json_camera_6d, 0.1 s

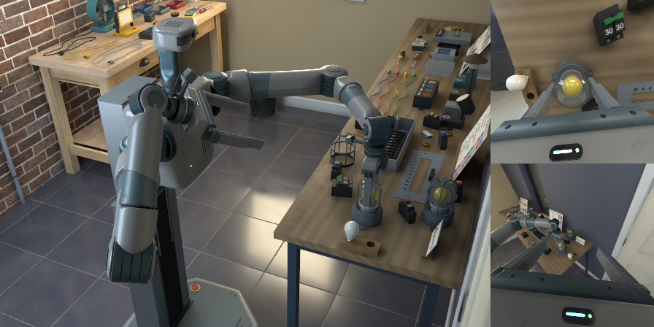R 10 -93 1270, 85 15 51, 28 69 -67, 128. L 422 108 1781, 4 85 53, 41 -50 76, 80. Base. Camera 1155, -4 -85 -53
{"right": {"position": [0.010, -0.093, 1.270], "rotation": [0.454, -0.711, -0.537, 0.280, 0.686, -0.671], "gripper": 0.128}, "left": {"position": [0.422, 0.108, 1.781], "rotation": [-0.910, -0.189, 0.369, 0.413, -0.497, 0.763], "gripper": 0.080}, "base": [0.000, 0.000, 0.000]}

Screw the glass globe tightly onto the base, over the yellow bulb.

{"right": {"position": [0.009, -0.093, 1.270], "rotation": [0.453, -0.712, -0.537, 0.280, 0.686, -0.672], "gripper": 0.128}, "left": {"position": [0.419, 0.108, 1.780], "rotation": [-0.904, -0.203, 0.375, 0.425, -0.496, 0.757], "gripper": 0.070}, "base": [0.000, 0.000, 0.000]}
